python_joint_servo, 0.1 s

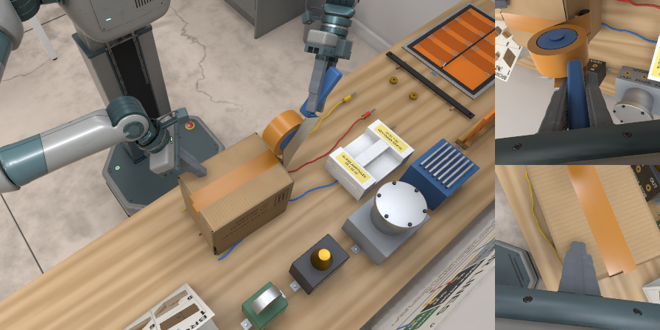R joints 77 44 -85 126 -112 66 25, 545 -86 205, 25 39 -88, 85 -53 1, 0. L joints 86 62 -83 119 -94 52 -116, 624 202 321, 41 -53 -74, 3 82 -57, 22. Torso joints 788. Base. Camera 981 -294 1053, -39 32 -87, 61 79 2
right.servo_j([1.339, 0.776, -1.490, 2.195, -1.959, 1.155, 0.433])
right.gripper.move(0.000)
left.servo_j([1.499, 1.074, -1.444, 2.068, -1.642, 0.908, -2.025])
left.gripper.move(0.022)
torso.move(0.788)
base.move(0.000, 0.000, 0.000)

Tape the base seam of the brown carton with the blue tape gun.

right.servo_j([1.341, 0.775, -1.488, 2.195, -1.954, 1.154, 0.433])
left.servo_j([1.465, 1.119, -1.422, 2.032, -1.533, 0.853, -2.133])
left.gripper.move(0.000)
